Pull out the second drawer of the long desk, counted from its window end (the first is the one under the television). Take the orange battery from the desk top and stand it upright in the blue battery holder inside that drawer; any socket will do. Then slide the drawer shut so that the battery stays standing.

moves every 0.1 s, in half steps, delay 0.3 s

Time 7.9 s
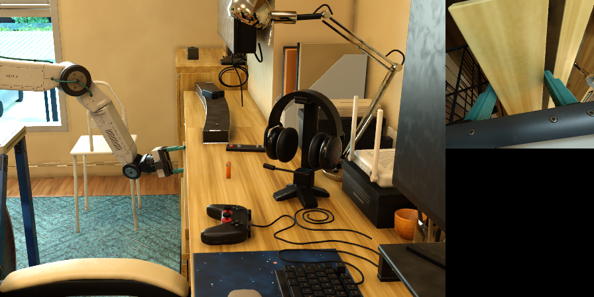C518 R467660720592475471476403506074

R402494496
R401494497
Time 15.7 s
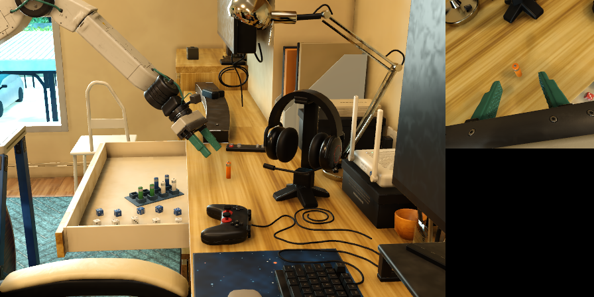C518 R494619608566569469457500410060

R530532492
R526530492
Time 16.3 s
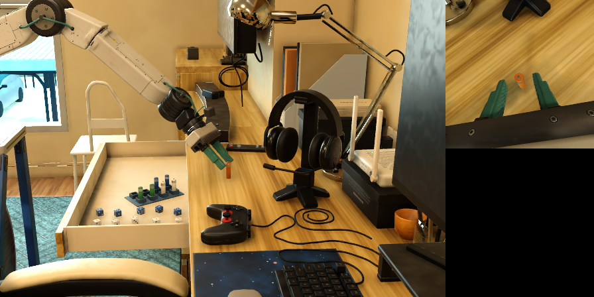C518 R504629606565569469457500410042

hold
hold
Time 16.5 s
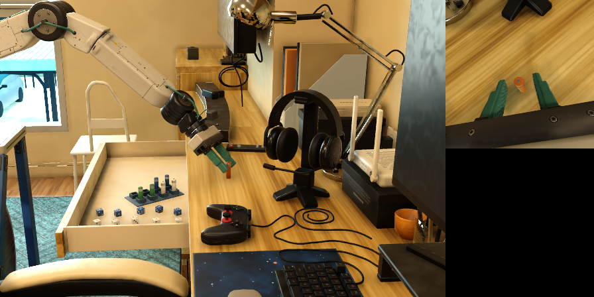C518 R506630605565569469457500410042

R498502503500500500460
R498502503500500500460
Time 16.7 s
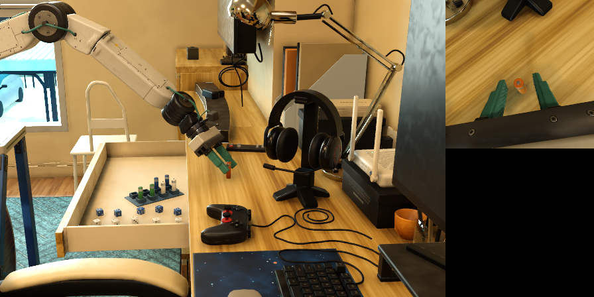C518 R506631604565569469457500410042

R498504503500500500460
R496504502498500499466
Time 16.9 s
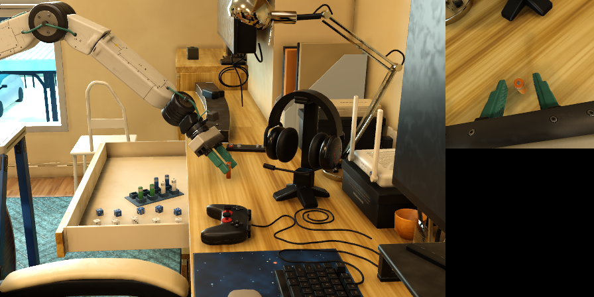C518 R506631604565569469457500410042

hold
hold
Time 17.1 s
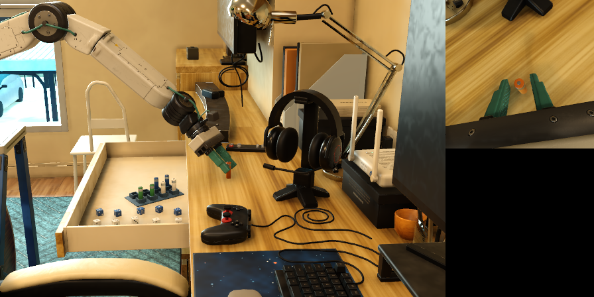C518 R506631604565569469457500410018

R499504502
hold
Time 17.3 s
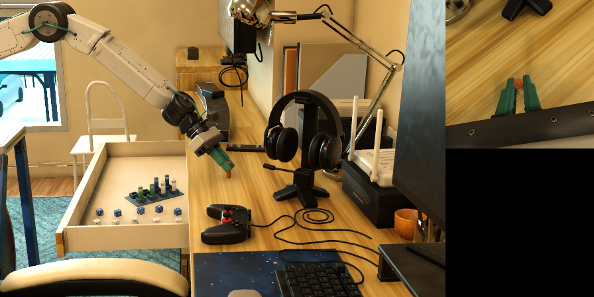C518 R506631605566569469457500410012

hold
hold
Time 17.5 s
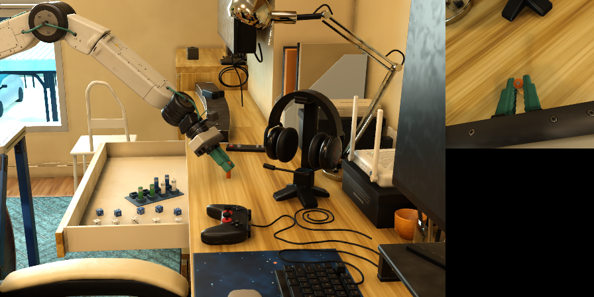C518 R506631604566569469457500410012

R496484502
R492464504
R475450511500498500500
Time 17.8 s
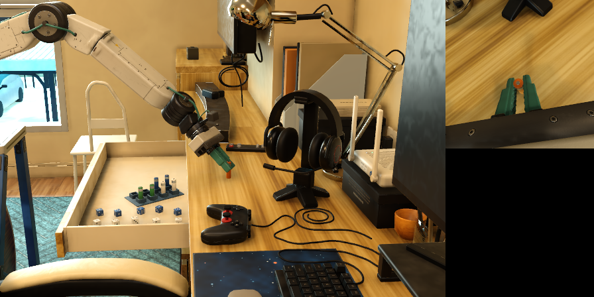C518 R506631604566569469457500410012

R450454521
R425470529
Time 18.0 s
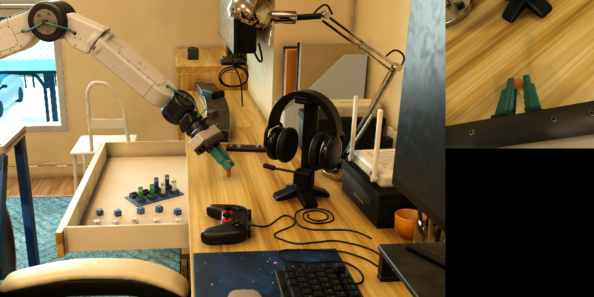C518 R506628604566568469457500410012

R404494537
R397506539
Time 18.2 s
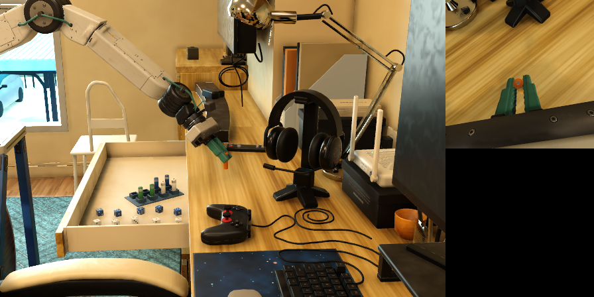C518 R503622606566568469458500409012

R397506539
R399506538
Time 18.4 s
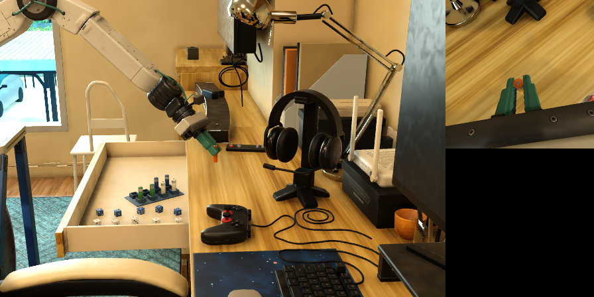C518 R494620609566568469458500409012

R399506538499498502500
R400508539
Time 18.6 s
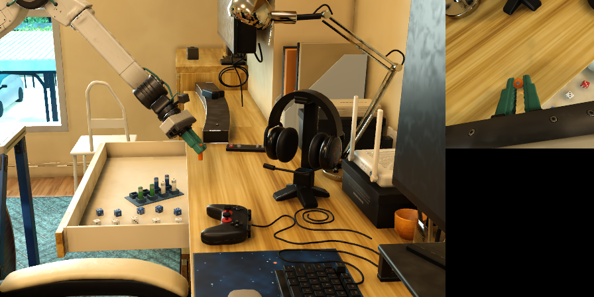C518 R483620614566568469458500409012

R400508539
R404518537502500501500
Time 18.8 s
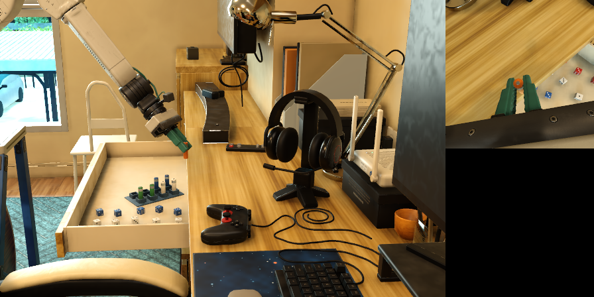C518 R472620618566568469458500409012

R409532538
R417552534
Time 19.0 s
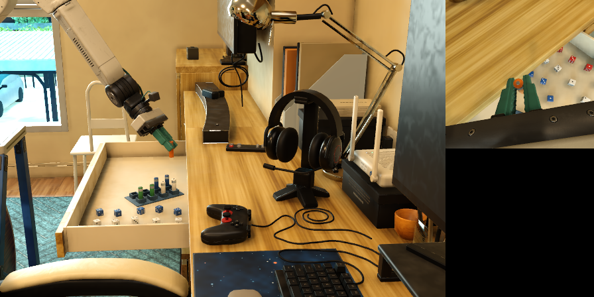C518 R461620622566568470459500409012

R427566529
R441572524
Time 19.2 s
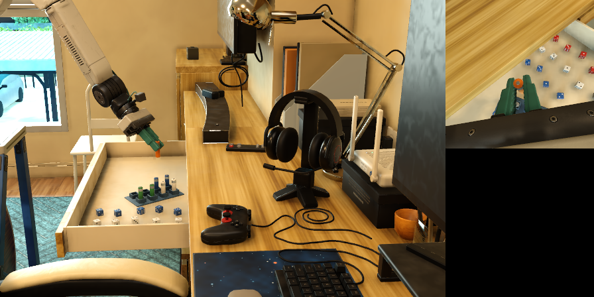C518 R450622626566569470459500409012

R454572519
R468558514
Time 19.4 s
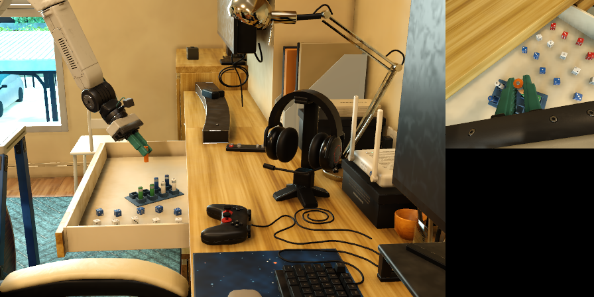C518 R442629629566569470459500409012

R480538510
R488520506
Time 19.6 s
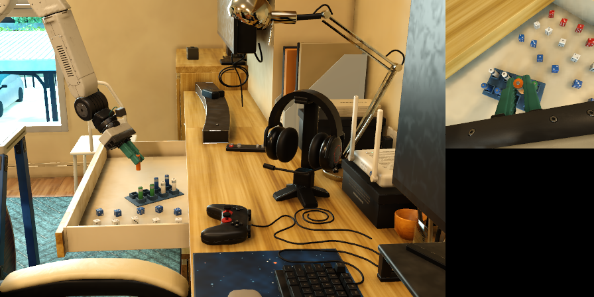C518 R436636632566569470459500409012

hold
hold
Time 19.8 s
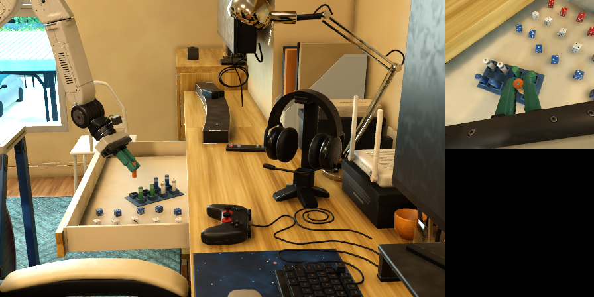C518 R432642633566569470459500409012

hold
hold
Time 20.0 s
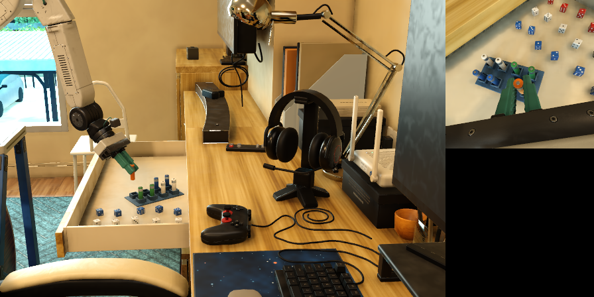C518 R431643633566569470459500409012

R502502501
R503500500
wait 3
